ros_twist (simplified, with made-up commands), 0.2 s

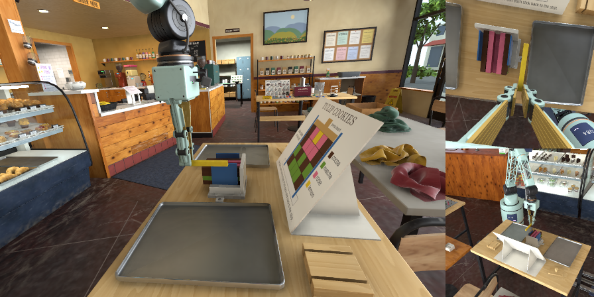R 628 215 145, -1 -1 -100, -55 -83 2, 12. Base. Camera 489 -356 367, 38 86 -33, 90 -42 -5

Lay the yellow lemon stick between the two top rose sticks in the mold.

twist: {linear: {x: 0.145, y: 0.165, z: 0.020}, angular: {x: 0.00, y: 0.00, z: -0.02}}
gripper: {position: 0.010}
cmd_vel: {linear: {x: 0.000, y: 0.000}, angular: {z: 0.00}}
